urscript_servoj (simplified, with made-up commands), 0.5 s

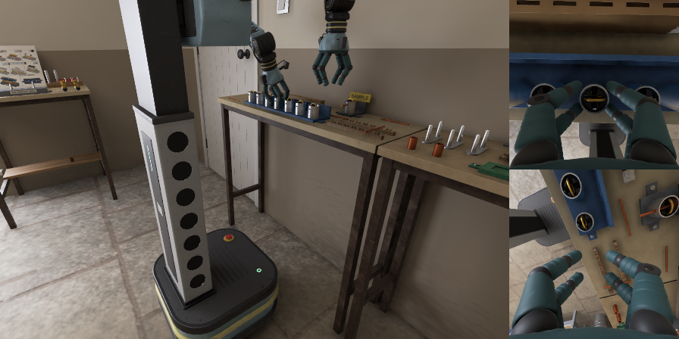R joints 116 50 -125 125 -84 69 -92, 384 -174 961, 0 1 -100, 94 -33 -1, 32, tips 19 -24 131, 19 24 131, -19 24 131, -19 -24 131. L joints 86 32 -117 125 -131 73 15, 382 79 861, 34 1 -94, 1 -100 -1, 32, tips 19 24 130, 19 -24 131, -19 -24 131, -19 24 131. Torso joints 729. Base. Camera -314 -755 1063, 51 74 -43, 82 -57 -1
right: servoj([2.0288, 0.8684, -2.1814, 2.1763, -1.4597, 1.1982, -1.6104])
right: rq_move(182)
right: set_thumb([0.019, -0.024, 0.131])
right: set_index([0.019, 0.024, 0.131])
right: set_middle([-0.019, 0.024, 0.131])
right: set_ring([-0.019, -0.024, 0.131])
left: servoj([1.5053, 0.5518, -2.0389, 2.1799, -2.2864, 1.2780, 0.2628])
left: rq_move(183)
left: set_thumb([0.019, 0.024, 0.130])
left: set_index([0.019, -0.024, 0.131])
left: set_middle([-0.019, -0.024, 0.131])
left: set_ring([-0.019, 0.024, 0.131])
set_torso([0.729])
set_base([0.000, 0.000, 0.0000])

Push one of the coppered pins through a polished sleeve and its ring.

right: set_index([0.019, 0.023, 0.131])
right: set_middle([-0.019, 0.024, 0.130])
left: servoj([1.5749, 0.5856, -1.9753, 2.2441, -2.1872, 1.3285, 0.2331])
left: rq_move(182)
left: set_ring([-0.019, 0.024, 0.130])
set_base([0.000, 0.000, -0.0002])
